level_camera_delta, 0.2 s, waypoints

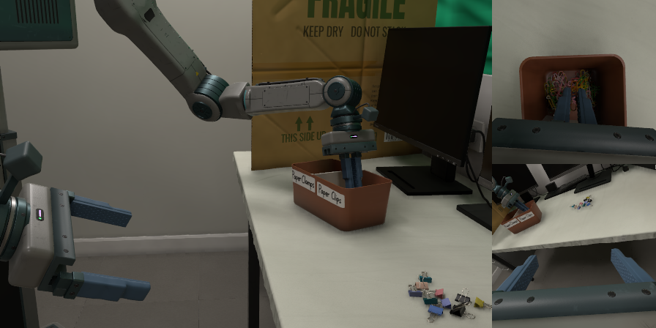R -135 240 506, 79 41 46, 35 33 -88, 110. L 238 322 1010, 11 94 -33, -95 -1 -32, 9. Camera 405, 0 26 97, 100 0 0

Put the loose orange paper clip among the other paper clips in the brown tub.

R500500500500500500500 L501522499500500500498
